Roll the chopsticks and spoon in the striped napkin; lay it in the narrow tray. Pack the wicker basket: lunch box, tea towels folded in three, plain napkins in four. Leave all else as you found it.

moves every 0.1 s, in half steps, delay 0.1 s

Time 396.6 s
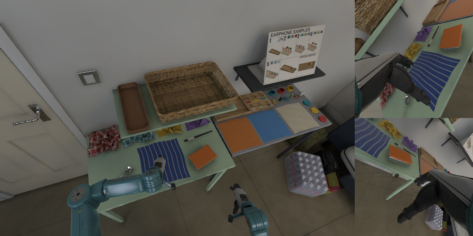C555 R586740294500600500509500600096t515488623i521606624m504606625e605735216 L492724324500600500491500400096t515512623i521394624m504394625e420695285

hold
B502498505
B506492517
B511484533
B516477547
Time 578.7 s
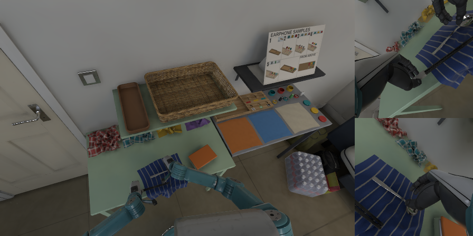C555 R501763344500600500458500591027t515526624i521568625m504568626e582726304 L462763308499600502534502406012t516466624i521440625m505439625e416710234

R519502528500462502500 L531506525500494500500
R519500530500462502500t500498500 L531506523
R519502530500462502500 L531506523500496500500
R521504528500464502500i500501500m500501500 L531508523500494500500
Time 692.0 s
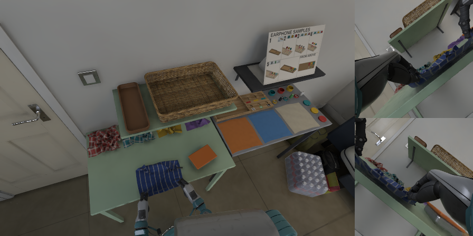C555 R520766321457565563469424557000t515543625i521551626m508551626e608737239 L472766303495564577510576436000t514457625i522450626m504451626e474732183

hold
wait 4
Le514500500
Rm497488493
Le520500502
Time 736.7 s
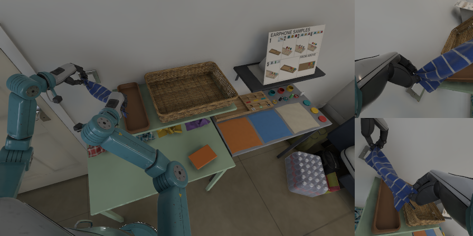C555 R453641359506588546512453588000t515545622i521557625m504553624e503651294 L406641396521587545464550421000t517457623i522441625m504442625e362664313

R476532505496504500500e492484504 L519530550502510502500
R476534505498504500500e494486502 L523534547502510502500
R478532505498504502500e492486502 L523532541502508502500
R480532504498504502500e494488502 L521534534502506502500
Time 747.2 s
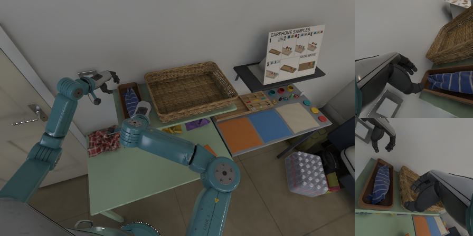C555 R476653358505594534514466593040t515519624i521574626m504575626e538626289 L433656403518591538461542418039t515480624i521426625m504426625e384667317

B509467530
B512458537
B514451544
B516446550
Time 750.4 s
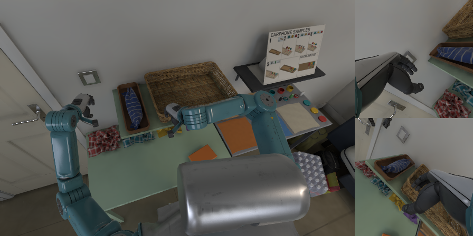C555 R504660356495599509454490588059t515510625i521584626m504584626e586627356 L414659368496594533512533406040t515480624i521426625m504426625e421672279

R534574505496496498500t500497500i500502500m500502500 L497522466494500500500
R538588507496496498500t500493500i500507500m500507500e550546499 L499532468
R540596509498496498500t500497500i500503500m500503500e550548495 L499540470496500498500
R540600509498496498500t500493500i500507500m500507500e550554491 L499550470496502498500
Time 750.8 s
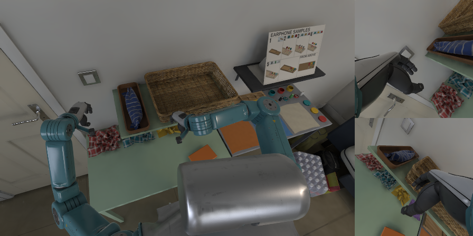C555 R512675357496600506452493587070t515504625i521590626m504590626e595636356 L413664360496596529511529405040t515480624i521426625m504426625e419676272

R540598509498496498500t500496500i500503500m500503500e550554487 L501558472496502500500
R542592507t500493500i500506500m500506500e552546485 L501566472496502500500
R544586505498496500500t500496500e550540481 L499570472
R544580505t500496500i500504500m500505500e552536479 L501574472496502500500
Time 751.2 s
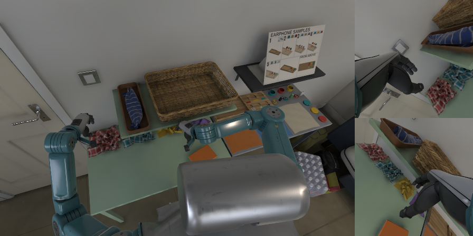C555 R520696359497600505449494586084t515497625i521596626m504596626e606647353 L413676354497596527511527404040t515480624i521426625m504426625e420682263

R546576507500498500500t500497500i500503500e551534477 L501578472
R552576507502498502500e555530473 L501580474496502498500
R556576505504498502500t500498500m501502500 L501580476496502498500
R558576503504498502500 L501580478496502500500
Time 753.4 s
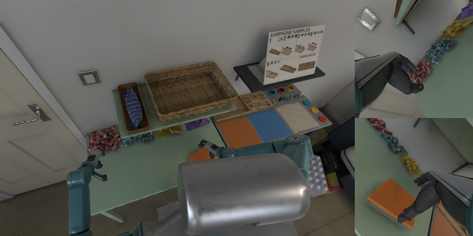C555 R559747361492599511444487582096t515488623i521606624m504606625e638664331 L414727338498598520507520402040t515480624i521426625m504426625e432698236

hold
Rt500499500i500502500
Rt501493497i500508496m500505497
Rt499485493i500515492m500513493
Rt499481488i500520486m500518488
Rt498483487i500519485m500518487
Rm500512490
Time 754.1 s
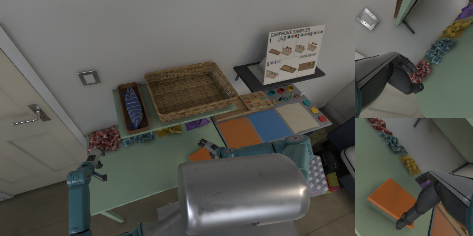C555 R559747361493599511445487582096t514474617i521618618m504618619e638664331 L414727338498598520507520402040t515480624i521426625m504426625e432698236

Rt500495494m500507494
Rt502498497
hold
R498504500t501500500i500499500m500499500
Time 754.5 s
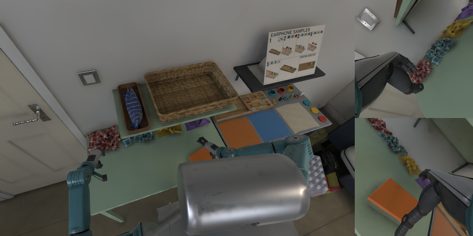C555 R559747361493599511445487582096t514464607i521629607m504630608e638664331 L414727338498598520507520402040t515480624i521426625m504426625e432698236

R498512502t500504503i500496502m500497501
R496520504498500498500t500504505i500495504m500495504
R496526506496502498500m500496504
R496530506496502498500t500503503i500498503m500497504
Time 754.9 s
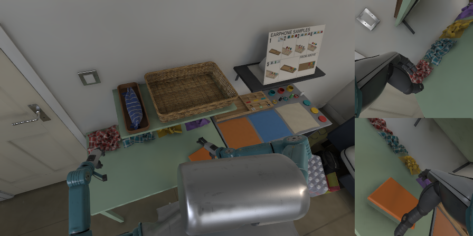C555 R558750362493599511444487582096t515467609i521626609m504628610e636665332 L414727338498598520507520402040t515480624i521426625m504426625e432698236

R496534504496500498500t500503502i500497503m500496504
R496534504498500498500t500503502i500496503m500495504
R496532504498502498500t500503502i500495504m500495504e480514508
R498530502t500503502i500495504m500495504
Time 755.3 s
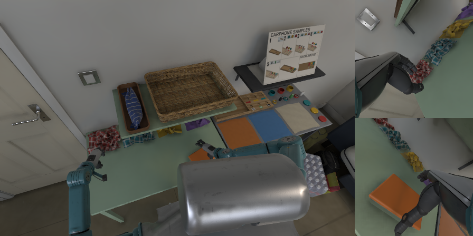C555 R557757363495600508445490583096t515470612i521622613m504623615e633669333 L414727338498598520507520402040t515480624i521426625m504426625e432698236

R500528500m500497502
R500528500t500502501i500497502m500497501 L500500500
R500530500t500503502m500498501
R500528502t500503503i500498502m500498502
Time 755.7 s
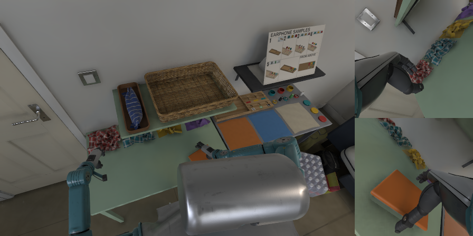C555 R557763363495600507445491583096t516474615i521617617m504618618e630672333 L414727338498598520507520402040t515480624i521426625m504426625e432698236

R500526500t500504502i500499500m500501500
R500522500t500505502i500495502m500498501
R500518500t500500499i500498501m500498501
R500510500t500502501i500501500m500499500
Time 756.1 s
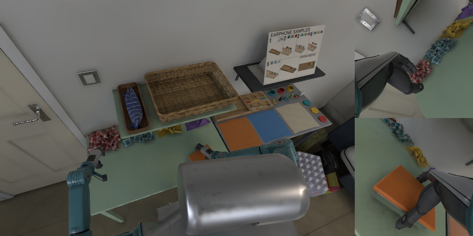C555 R557769363495600507445491583096t516479618i521615619m504617619e628675332 L414727338498598520507520402040t515480624i521426625m504426625e432698236

Rt500504501i500499500m500499500
Rm500499500
Rt500504502i500497501m500498501
hold
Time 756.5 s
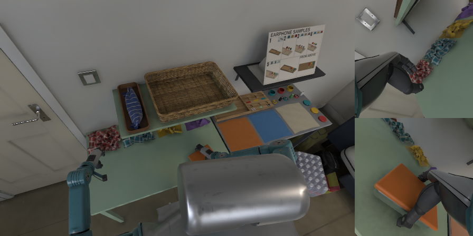C555 R557770363495600507445491583096t515482619i521612620m504614620e628676332 L414727338498598520507520402040t515480624i521426625m504426625e432698236

hold
Rt501503501
Ri500499501m500499500
hold
Ri500498501m500499501
Rm500499501
Rt500501501
Rt500502501i500498501
Rm500499500
hold
Rt501501500i500497501
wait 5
R500494500
R500484502
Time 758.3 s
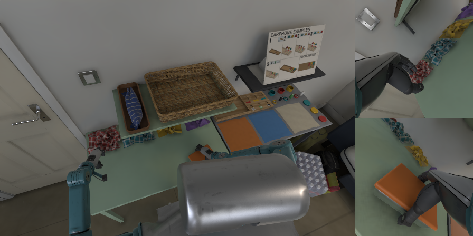C555 R557770363495600507445491583096t515485620i521611620m504611621e628676332 L414727338498598520507520402040t515480624i521426625m504426625e432698236

R500474504
R500470504t500501501
R502474504t500502501i500499501
R500480504t500497500i500503499m500500501e504482508
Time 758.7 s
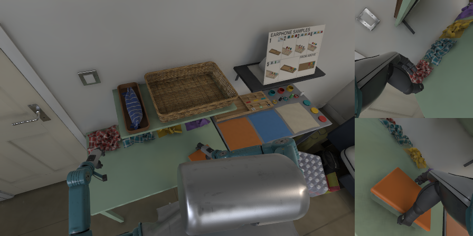C555 R557764364495600507445491583096t515485620i521609621m504611621e629673332 L414727338498598520507520402040t515480624i521426625m504426625e432698236

R500490502t500499501i500498502m500495504
Rt500496499i500492504m500490504
Ri500490504m500489502
Ri500490503m500489501
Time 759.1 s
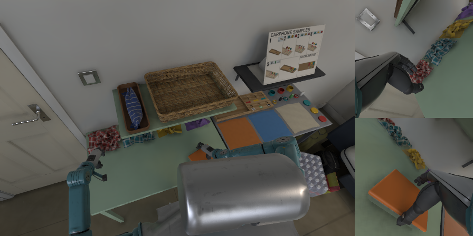C555 R557762364495600507445491583096t515483620i521605624m504604625e630671333 L414727338498598520507520402040t515480624i521426625m504426625e432698236

Ri500493500m500495500
Rt500502500i500498500m500499500
R500500500t500514504i500492502m500496500
Rt500520505i500489502m500494500
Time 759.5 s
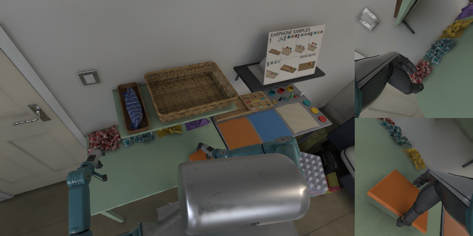C555 R557762364495600507445491583096t515482620i521598625m504599625e630671333 L414727338498598520507520402040t515480624i521426625m504426625e432698236

Rt500514504i500494501m500498500
R500500500498500498500t500506502i500504499m500505500
R498502500496500498500t500498499i500512496m500512498
R498502500496500498500t500500501i500508498m500508500
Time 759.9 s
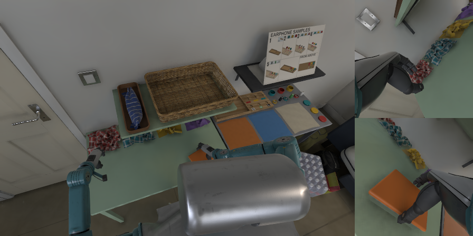C555 R557762364496600507445492583096t515487622i521601625m504602625e630671334 L414727338498598520507520402040t515480624i521426625m504426625e432698236

R498500498496500496500t501494498i500511496m500510497
R498500498496500496500i500505498
R498500498t500493496i500507496m500507496
R500502498498498498500t500496497i500504497m500504497
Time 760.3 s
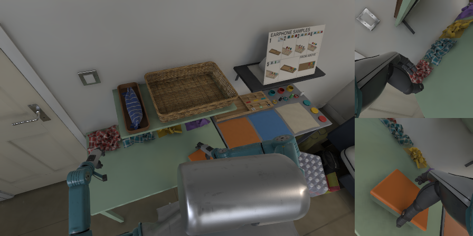C555 R557762363498600504445495584096t515481620i521612621m504613622e629670335 L414727338498598520507520402040t515480624i521426625m504426625e432698236

R500504498
R500508500t500503501i500496502m500496502
R500514500t500500499i500499500m501500500
R500516500m500501499
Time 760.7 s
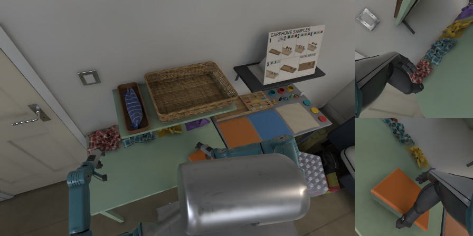C555 R557764363498600503445496583096t515480619i521614620m504614621e628670335 L414727338498598520507520402040t515480624i521426625m504426625e432698236

R500516500i500502499m500502499
R500512500
R500506500
hold
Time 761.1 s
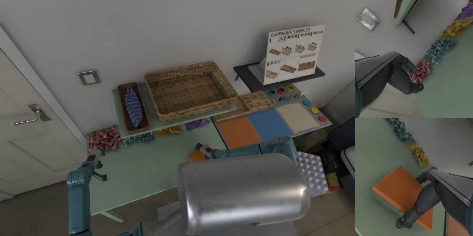C555 R557767363498600503445497583096t515479618i521615619m504616620e627672334 L414727338498598520507520402040t515480624i521426625m504426625e432698236

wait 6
Rt500502502i500498501m500498501
Rt500505502i500495502m500497501
Rt500501501i500497502
Rt500502500i500498501
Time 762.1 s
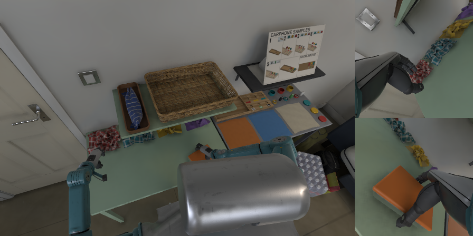C555 R557767363498600503445496583096t515482619i521612620m504614621e627672334 L414727338498598520507520402040t515480624i521426625m504426625e432698236

Rt500510503i500493502m500496501
Rt500501501i500499500m500499501
Rt500504501i500497501m500499500
Rt500513503i500491503m500496501
Rt500527504i500482504m500491501
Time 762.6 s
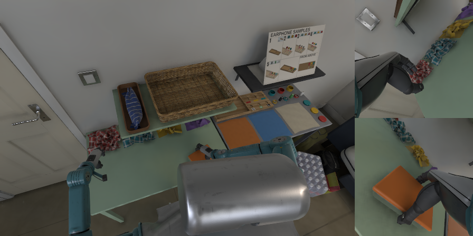C555 R557767363498600503445496583096t515485621i521608622m504611622e627672334 L414727338498598520507520402040t515480624i521426625m504426625e432698236

Rt500527503i499482504m500491501
Rt501527503i499481504m500491502
R500502502t501528504i499479506m500492503
Rt501527504m500493503
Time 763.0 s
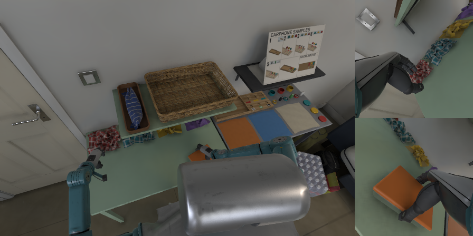C555 R557766363498600503445496583096t515492623i521605623m504604623e627672334 L414727338498598520507520402040t515480624i521426625m504426625e432698236

Rt501529504
Rt502532503i500475505m500495501
hold
R502506500
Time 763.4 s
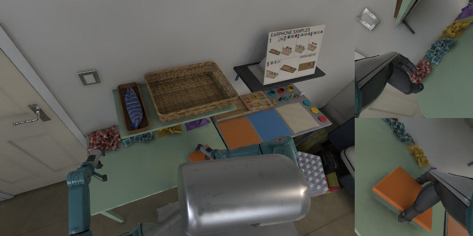C555 R557766363498600504445495583096t515490623i521607624m504603625e628672334 L414727338498598520507521402040t515480624i521426625m504426625e432698236

hold
hold
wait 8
R500502502
R500496502
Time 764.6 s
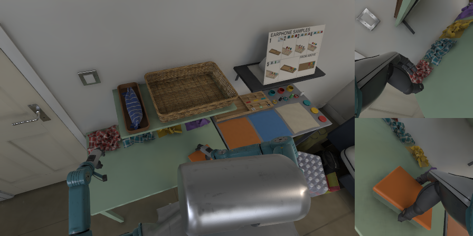C555 R557766363498600504445496583096t515490623i521607623m504604625e628672334 L414727338498598520507521402040t515480624i521426625m504426625e432698236

R500488504t502532503i498473505
R500480504
R500476504
R500474502
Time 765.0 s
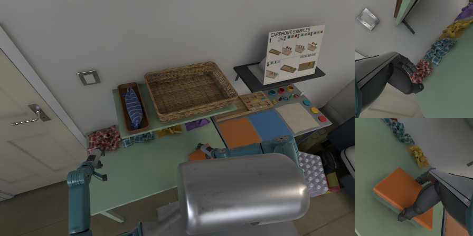C555 R557763364498600503445496583096t516490623i521607624m504605625e629671335 L414727338498598520507520402040t515480624i521426625m504426625e432698236

R500478502
R500486502
hold
R500494500
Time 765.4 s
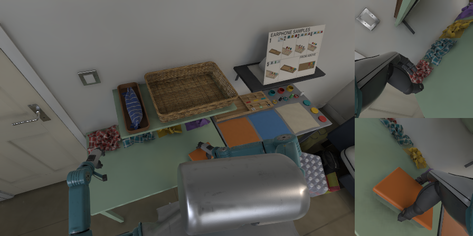C555 R557760364498600503445497583096t516490623i521607624m504605625e630669335 L414727338498598520507520402040t515480624i521426625m504426625e432698236

R500496500
hold
R500496500
R502486502500502502500
R504476506
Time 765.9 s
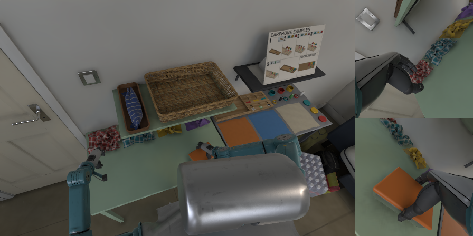C555 R557760364498600503445497583096t516490623i521607624m504605625e630668335 L414727338498598520507520402040t515480624i521426625m504426625e432698236

R504466508500504500500e508476508
R506458510
R508452512500504500500
R510448510500504500500
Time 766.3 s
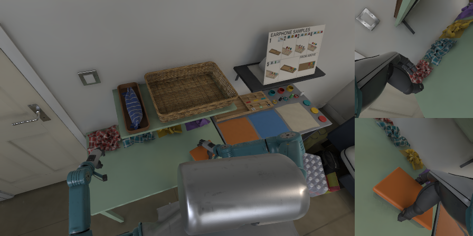C555 R558753366498600503446496584096t516490623i521607624m504605625e632664336 L414727338498598520507520402040t515480624i521426625m504426625e432698236

R512444512500506500500
R512442512500506500500
R512440510500504500500t500532503i499473505m501493500
R512440508500504500500
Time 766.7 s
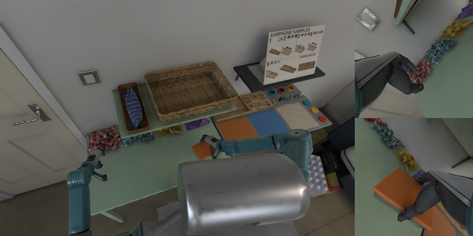C555 R561742368498600503450496586096t516490623i521607624m504605625e637658335 L414727338498598520507520402040t515480624i521426625m504426625e432698236

R512440506500504500500e518464494
R514438506500504500500
R514436506500504500500
R516434506498506500500
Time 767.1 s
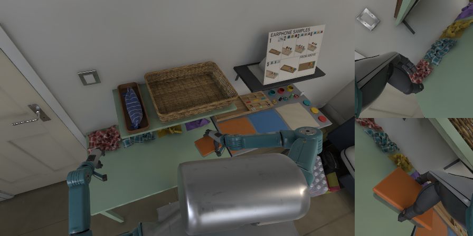C555 R564730369498600504452496588096t515490623i521607624m504605625e641650333 L414727338498598520507521402040t515480624i521426625m504426625e432698236

R516430506
R516426506500504500500
R516426506500504500500
R516424506500504500500
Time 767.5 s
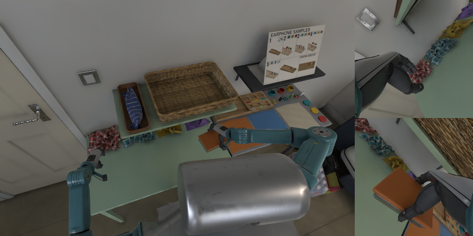C555 R567715371498600503455497589096t515490623i521607624m504605625e647644329 L414727338498598520507520402040t515480624i521426625m504426625e432698236

R516424506500504500500
R516424506500504500500
R514424506500504500500
R512424504500504500500
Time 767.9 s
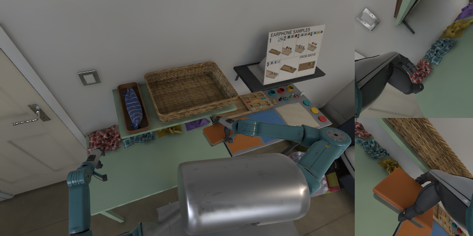C555 R571700372498600503458497591096t515490623i521607624m504605625e651639324 L414727338498598520507520402040t515480624i521426625m504426625e432698236

R508424504500504500500
R506424504500504500500
R504420504t502532503i499472505
R504416504502502500500
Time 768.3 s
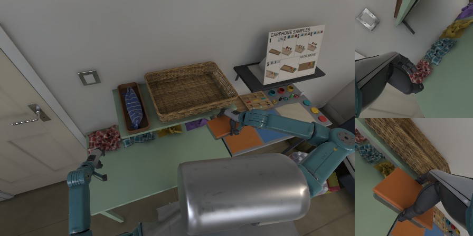C555 R573684373498600503461497592096t515490623i521607624m504605625e652636322 L414727338498598520507520402040t515480624i521426625m504426625e432698236

R502410506502504500500e494474506 Le500500498
R500408506
R500412508502502500500
R500424508502502500500
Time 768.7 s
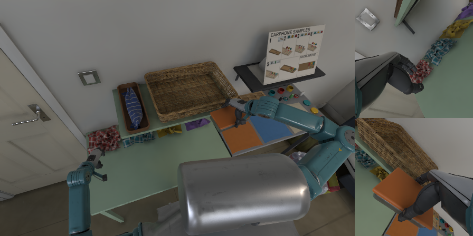C555 R574666374498600504462496593096t515490623i522607624m505605625e651631323 L414727338498598520507521402040t515480624i521426625m504426625e432698236

R498442510
R496460512500502500500
R492478518500502500500
R491492524
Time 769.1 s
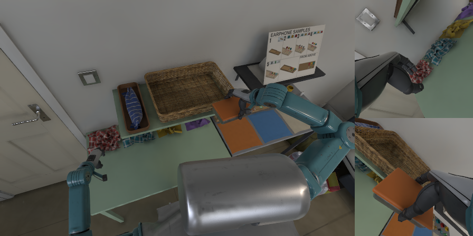C555 R573653376498600505464495593096t515490623i522607624m505605625e649628326 L414727338498598520507520402040t515480624i521426625m504426625e432698236

R487498536502502500500
R485498546
R479498556500502500500t503532503i498472505m500493500
R476498565e467488533
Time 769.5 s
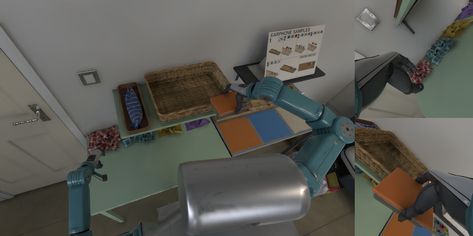C555 R571652383498600505465495593096t515490623i522607624m505605625e645627330 L414727338498598520507520402040t515480624i521426625m504426625e432698236

R474498571e461486535
R472496577502502500500e453490539
R470498581e449492539
R470498585e443490539
